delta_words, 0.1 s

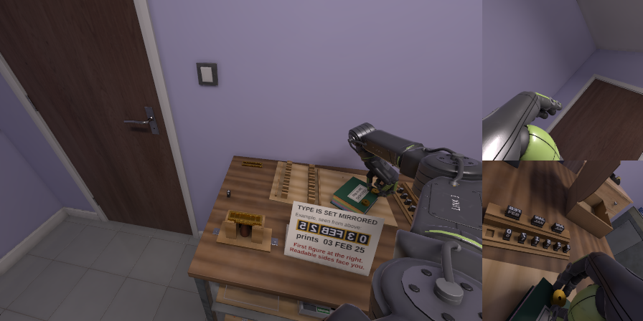R 488 500 503, 1 100 -1, 75 -1 -66, 18, tips 15 30 124, 24 63 125, 6 62 125, -10 41 58, -22 40 52. L -492 82 -24, 14 -12 98, 92 38 -8, 96, tips 15 12 123, 21 -106 124, 4 -106 125, -13 -107 122, -28 -104 102. Base. Head -33 36. Camera 574, 0 59 81, 100 0 0

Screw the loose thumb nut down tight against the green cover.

R up 2 near 1 ccw 15 tipleft 1 open 5t500496500i500503500m500504500r500500500l500500501 L near 1 tipaway 0 B500500500 E501500
